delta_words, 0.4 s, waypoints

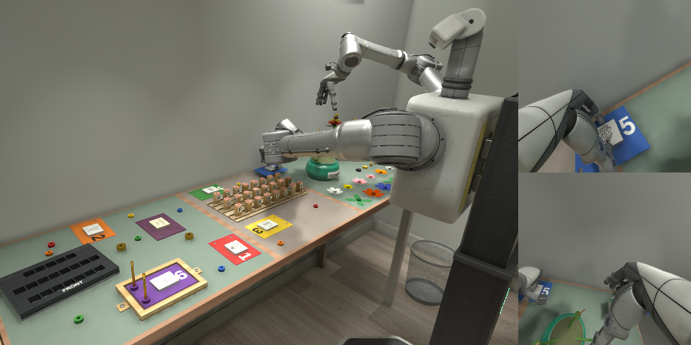R 291 252 1466, 0 100 0, -31 0 95, 104, tips 9 -10 133, 25 112 135, 7 113 135, -11 113 131. L 83 540 1467, 10 99 10, 70 0 -72, 22, tips 15 -22 122, 18 -74 124, 7 -47 74, -11 -44 65. Base. Camera 569, 2 36 93, 100 -5 0

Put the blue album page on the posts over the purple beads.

R right 0 L left 17 up 41 near 50 close 15t500490498i501509497m500500496r500499496 B500500500
